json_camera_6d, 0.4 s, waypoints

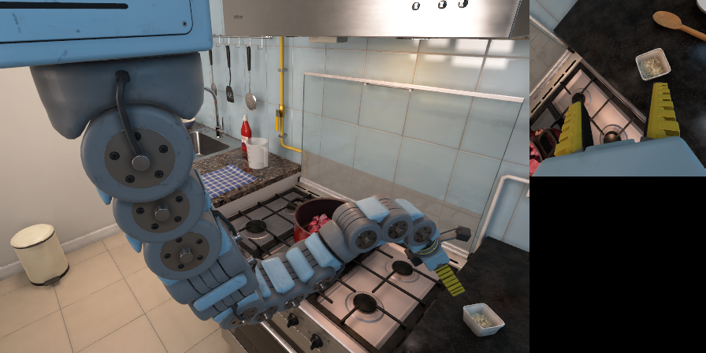R 451 242 766, 60 64 48, 11 53 -84, 92. Base. Camera 1621, -3 -89 -45
{"arm": {"position": [0.451, 0.242, 0.766], "rotation": [0.791, -0.560, -0.247, 0.115, 0.531, -0.839], "gripper": 0.092}, "base": [0.000, 0.000, 0.000]}

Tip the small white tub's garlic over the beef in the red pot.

{"arm": {"position": [0.481, 0.298, 0.703], "rotation": [0.693, -0.691, -0.208, 0.175, 0.441, -0.880], "gripper": 0.092}, "base": [0.000, 0.000, 0.000]}
